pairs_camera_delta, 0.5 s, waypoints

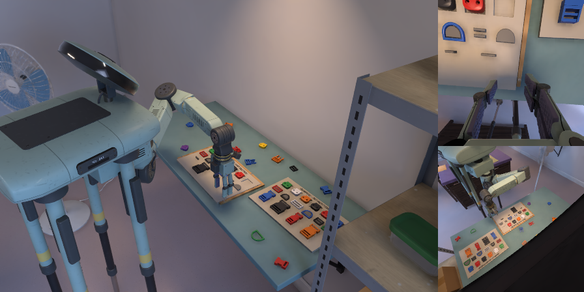R 12 165 1521, 0 83 55, 61 44 -66, 53. Base. Camera 1042, 0 -83 -55

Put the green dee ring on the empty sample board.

position x=+0 y=+0 z=+0 rotation rx=+0.1 ry=+0.1 rz=+0.3 | base forward=-20 left=-96 turn_left=+1.8
